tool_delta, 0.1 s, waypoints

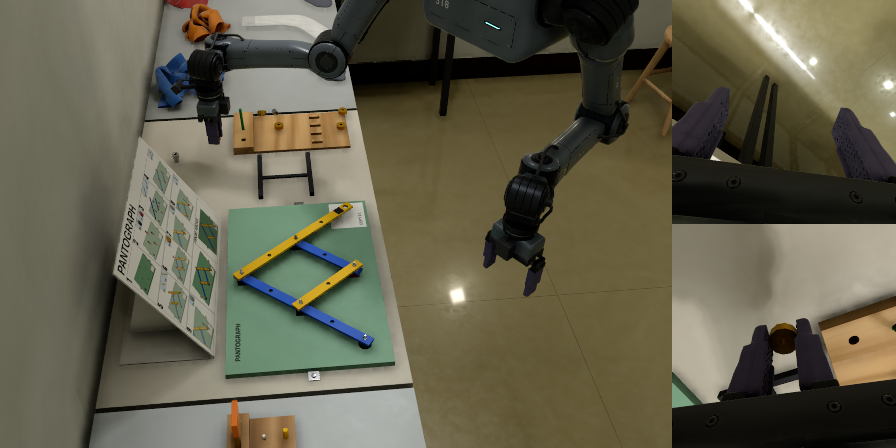R -320 1130 1580, 0 100 0, 10 0 99, 24. L 348 1092 1042, 0 100 0, 65 0 -76, 94. Base. Camera 1220, 0 67 74, 100 0 0

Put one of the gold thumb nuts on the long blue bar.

R466454500500500474476 L500500500 B500500500
